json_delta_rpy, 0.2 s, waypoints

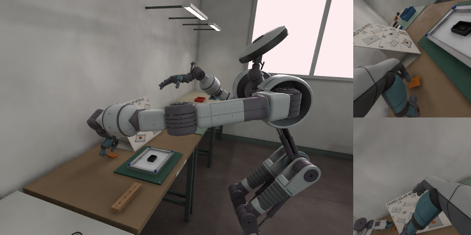R 610 -338 1165, 49 76 -43, 82 -57 -9, 119, tips 21 -14 152, 30 130 154, 6 130 155. L 924 65 837, 26 1 -97, 28 96 9, 28, tips 24 -24 133, 25 -91 135, 9 -55 93. Camera 549 1076 1385, 0 -95 -30, -100 -1 4

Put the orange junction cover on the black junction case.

{"right": {"position": {"x": -0.3, "y": -0.2, "z": 0.1}}, "left": {"position": {"x": -0.9, "y": -3.5, "z": 3.8}, "rotation": {"roll": -0.3, "pitch": 2.5, "yaw": -1.0}, "thumb": {"thumb_x": 0.0, "thumb_y": 0.0, "thumb_z": -0.1}, "index": {"index_x": 0.0, "index_y": 0.1, "index_z": -0.1}, "middle": {"middle_x": 0.0, "middle_y": 0.0, "middle_z": 0.1}}}
